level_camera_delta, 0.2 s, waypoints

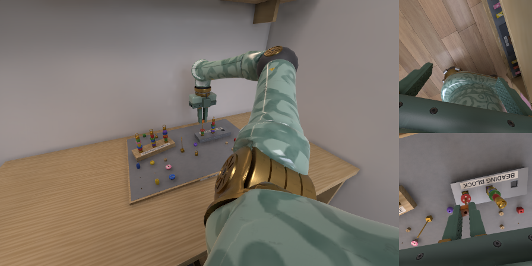R 14 320 631, 0 100 0, 91 0 42, 13. L -301 704 -154, 0 100 0, 28 0 96, 110. Base. Head -74 32. Camera 1286, 0 53 85, 100 0 0

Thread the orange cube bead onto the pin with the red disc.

R501505500500502500487 L500500500 B500500500 E501500
